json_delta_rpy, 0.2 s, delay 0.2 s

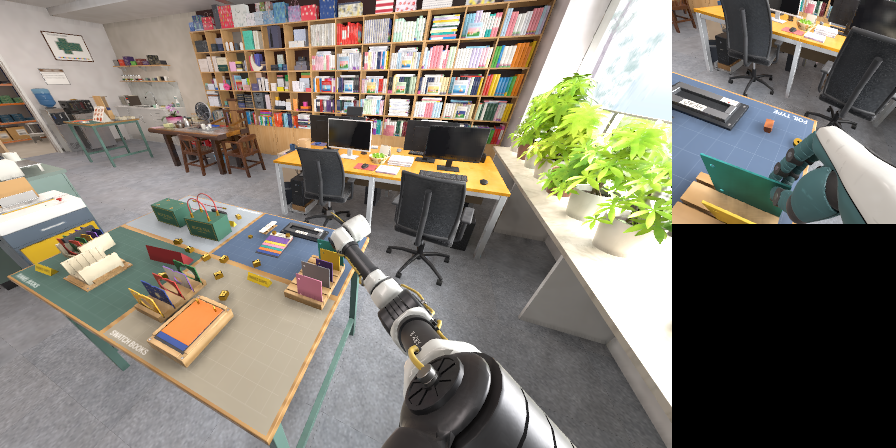R 554 -610 137, 39 17 -91, 36 -93 -2, 0, tips 15 38 124, 24 52 126, 7 52 125, -10 41 61, -21 40 56. Base. Head -46 32. Camera 56 -70 712, 59 -60 -54, -72 -70 0

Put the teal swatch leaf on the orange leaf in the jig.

{"arm": {"position": {"x": 0.7, "y": -0.1, "z": 40.4}, "rotation": {"roll": 0.5, "pitch": -0.2, "yaw": 0.0}}}
